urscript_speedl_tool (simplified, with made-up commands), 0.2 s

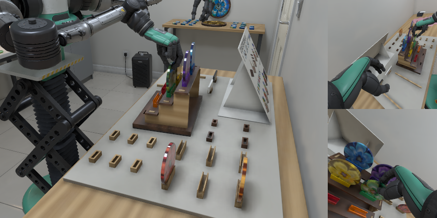R 29 279 855, 19 98 -5, 95 -20 -25, 3, tips 16 36 124, 24 54 125, 8 54 125, -10 43 56, -22 42 51. L 158 186 1272, -31 92 -23, -60 0 80, 40, tips 15 -19 125, 23 -74 125, 6 -74 125, -10 -40 66, -22 -39 59. Base. Camera 501, 0 46 89, 100 -1 0

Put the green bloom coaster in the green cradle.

right: speedl(in_tool([0.001, -0.005, 0.017, 0.00, 0.00, 0.00]), a=5)
right: rq_move(255)
right: set_thumb([0.000, 0.000, 0.000])
right: set_index([0.000, 0.000, 0.000])
right: set_middle([0.000, 0.000, 0.000])
right: set_ring([0.000, 0.000, 0.000])
right: set_little([0.000, 0.000, 0.000])
left: speedl(in_tool([0.000, 0.000, 0.000, 0.00, 0.00, 0.00]), a=5)
left: rq_move(148)
left: set_thumb([0.000, 0.000, 0.000])
left: set_index([0.000, 0.000, 0.000])
left: set_middle([0.000, 0.000, 0.000])
left: set_ring([0.000, 0.000, 0.000])
left: set_little([0.000, 0.000, 0.000])
set_base([0.000, 0.000, 0.00])
